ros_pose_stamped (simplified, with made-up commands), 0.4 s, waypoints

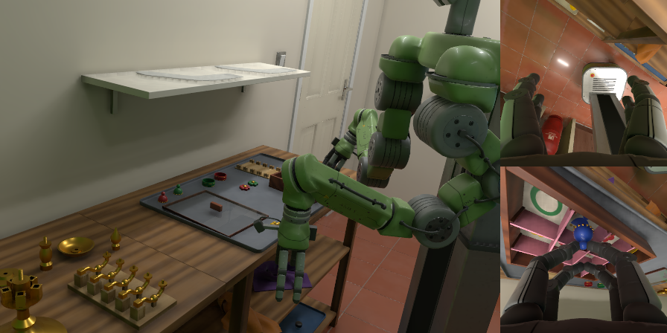R 179 -582 82, 45 -1 -89, 2 100 0, 8, tips 18 -12 146, 18 12 146, -18 6 144, -18 -6 144. L 363 217 86, 0 0 -100, 0 -100 0, 126, tips 18 74 147, 18 -74 147, -18 -74 147, -18 74 147. Base. Camera 470 1127 657, 1 -95 -33, -99 -4 11
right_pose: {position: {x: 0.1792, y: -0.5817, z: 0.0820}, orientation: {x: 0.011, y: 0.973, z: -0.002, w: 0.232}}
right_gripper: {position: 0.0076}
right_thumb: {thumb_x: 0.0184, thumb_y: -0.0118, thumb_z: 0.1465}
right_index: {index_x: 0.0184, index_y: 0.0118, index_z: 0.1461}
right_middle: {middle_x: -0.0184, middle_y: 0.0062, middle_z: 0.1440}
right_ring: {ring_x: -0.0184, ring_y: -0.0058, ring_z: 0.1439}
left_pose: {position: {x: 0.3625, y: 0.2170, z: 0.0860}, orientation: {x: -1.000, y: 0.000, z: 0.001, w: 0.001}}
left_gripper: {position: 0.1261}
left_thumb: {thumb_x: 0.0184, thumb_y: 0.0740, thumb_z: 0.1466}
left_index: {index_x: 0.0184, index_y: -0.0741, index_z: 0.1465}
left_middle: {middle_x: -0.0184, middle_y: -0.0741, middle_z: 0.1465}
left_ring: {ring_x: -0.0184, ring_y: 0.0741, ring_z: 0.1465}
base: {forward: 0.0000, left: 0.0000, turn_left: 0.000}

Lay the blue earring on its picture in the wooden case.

right_pose: {position: {x: 0.1793, y: -0.5827, z: 0.0586}, orientation: {x: 0.011, y: 0.972, z: -0.001, w: 0.235}}
right_gripper: {position: 0.0089}
right_thumb: {thumb_x: 0.0184, thumb_y: -0.0128, thumb_z: 0.1465}
right_index: {index_x: 0.0184, index_y: 0.0132, index_z: 0.1464}
right_middle: {middle_x: -0.0184, middle_y: 0.0073, middle_z: 0.1440}
right_ring: {ring_x: -0.0184, ring_y: -0.0069, ring_z: 0.1440}
base: {forward: -0.0001, left: -0.0002, turn_left: 0.000}
